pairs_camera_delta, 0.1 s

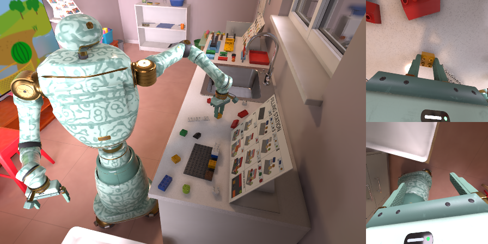R -569 351 909, -1 77 64, -96 16 -21, 110. L 206 -45 1202, -1 77 64, -79 38 -48, 31. Base. Camera 1196, 1 -77 -64

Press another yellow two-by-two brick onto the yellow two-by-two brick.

R: position x=+0 y=+0 z=+0 | L: position x=-3 y=-16 z=-37 rotation rx=-0.1 ry=+2.1 rz=+1.8 grip=-10 | base forward=+0 left=+0 turn_left=+0.0
